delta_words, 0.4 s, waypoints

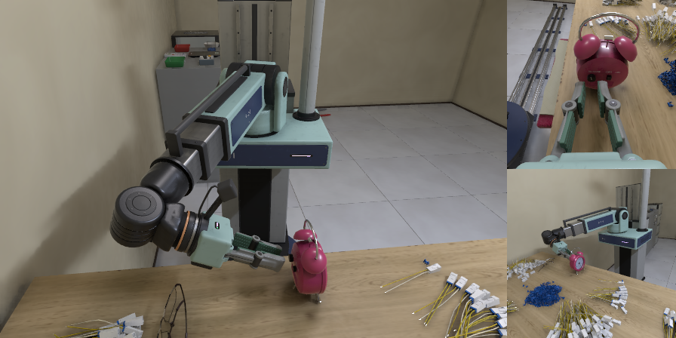R 32 391 397, 91 42 6, 12 -11 -99, 17. Base. Camera 453, 0 49 87, 100 0 0

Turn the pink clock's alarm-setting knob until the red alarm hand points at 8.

R right 14 down 6 away 2 tipaway 0 open 1 B500500501
